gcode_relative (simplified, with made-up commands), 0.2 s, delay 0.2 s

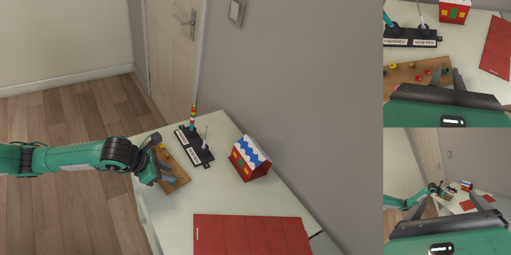R 447 -106 382, 45 88 -16, 89 -45 4, 110. L 632 308 65, 69 4 -72, 6 -100 0, 28. Base. Camera 557 -127 737, 20 67 -72, 97 -22 7

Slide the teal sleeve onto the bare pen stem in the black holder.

T2 G91 G1 X3.4 Y0.2 Z-10.6 A0.0 B-0.2 C0.2 S28.0
